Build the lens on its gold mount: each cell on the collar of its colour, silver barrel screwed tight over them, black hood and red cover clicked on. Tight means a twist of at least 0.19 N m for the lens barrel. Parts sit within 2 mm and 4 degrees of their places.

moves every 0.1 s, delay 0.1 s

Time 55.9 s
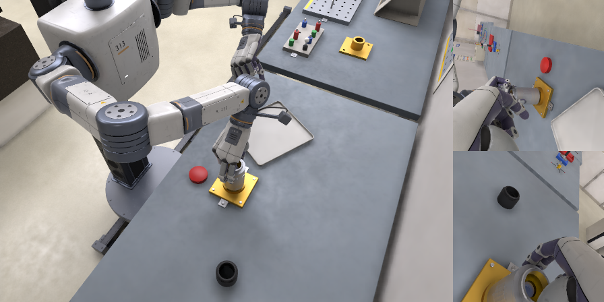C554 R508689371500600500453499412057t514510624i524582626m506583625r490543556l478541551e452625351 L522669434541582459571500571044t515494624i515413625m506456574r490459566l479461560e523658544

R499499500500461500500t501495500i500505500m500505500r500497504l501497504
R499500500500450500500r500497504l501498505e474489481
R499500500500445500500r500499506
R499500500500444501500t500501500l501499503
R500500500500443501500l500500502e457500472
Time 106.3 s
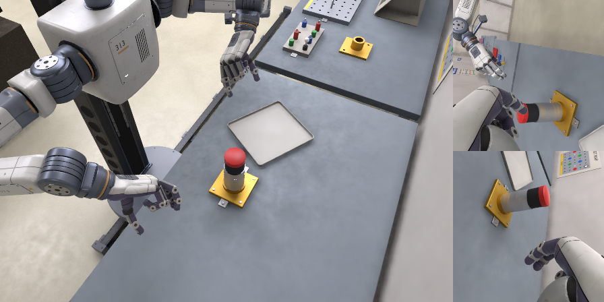C554 R463669327537582456576500565076t515501624i523592625m506592625r490540566l478539560e349643336 L514658420537582456577500564057t515503624i515404625m506457574r490460565l478461559e529657526

hold
L500500501500499500500
hold
hold
hold
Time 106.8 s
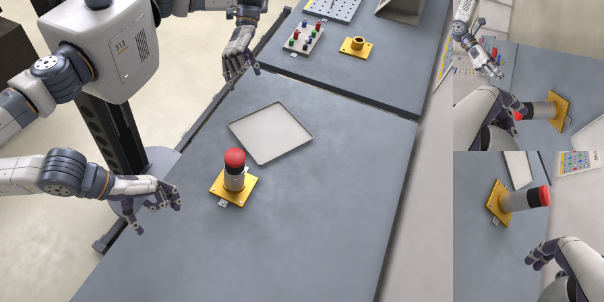C554 R463669327537582456576500565076t515501624i523592625m506592625r490540566l478539560e349643336 L515658427537582456576500564057t515503624i515404625m506457574r490460566l478461559e528657532

hold
hold
hold
hold
hold
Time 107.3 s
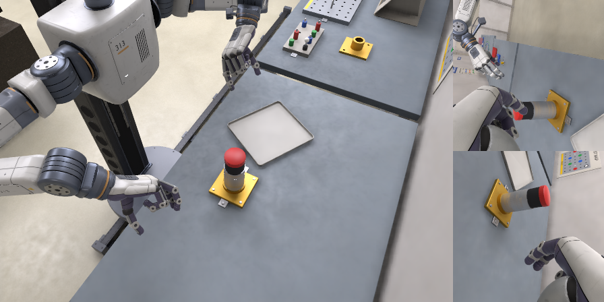C554 R463669327537582456576500565076t515501624i523592625m506592625r490540566l478539560e349643336 L515658427537582456576500565057t515503624i515404625m506457574r490460566l478461559e528657532

hold
hold
hold
hold
hold
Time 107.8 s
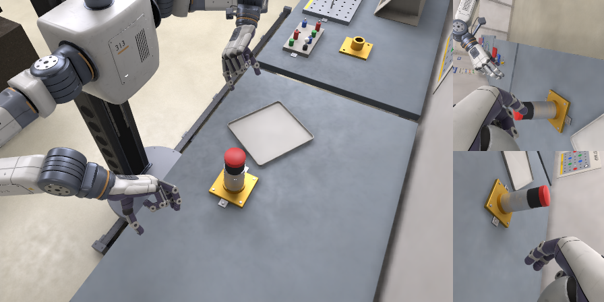C554 R463669327537582456576500565076t515501624i523592625m506592625r490540566l478539560e349643336 L515658427537582456576500565057t515503624i515404625m506457574r490460566l478461559e528657532

done
